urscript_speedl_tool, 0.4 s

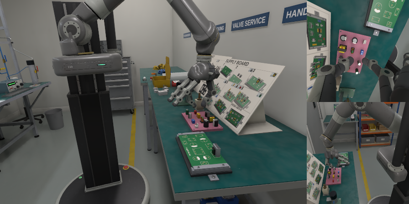R 190 252 731, -7 100 -1, -97 -7 -25, 23, tips 0 -24 176, 30 125 157, 0 22 178, -30 124 157. Base. Camera 1159, -1 31 95, 100 4 0

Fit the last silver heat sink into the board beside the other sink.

speedl(in_tool([0.001, 0.001, 0.000, 0.00, 0.00, 0.00]), a=5)
rq_move(216)
set_thumb([0.000, 0.000, 0.000])
set_index([0.000, 0.000, 0.000])
set_middle([0.000, 0.000, 0.000])
set_ring([0.000, 0.000, 0.000])
set_base([-0.098, -0.002, 0.107])
